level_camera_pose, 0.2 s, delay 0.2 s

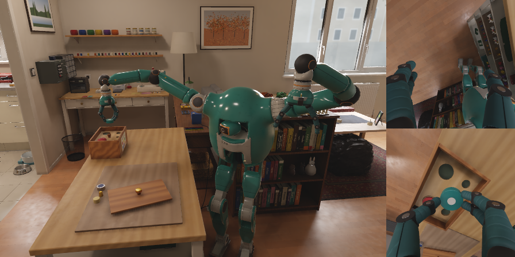R -523 472 1482, 0 100 -2, 77 2 64, 37, tips 0 -27 145, 12 27 146, -12 28 146. L 395 327 911, 0 100 0, -91 0 42, 126, tips 0 75 145, 12 -74 147, -12 -74 147. Base. Camera 662, 0 34 94, 100 1 0
R369618620500600498577502564037t500500500i500500500m500500500 L599582478500600500409500542126t500500500i500500500m500500500 B500500500

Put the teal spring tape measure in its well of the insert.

R360627628499600499580502560023t500511497i500491498m500492498
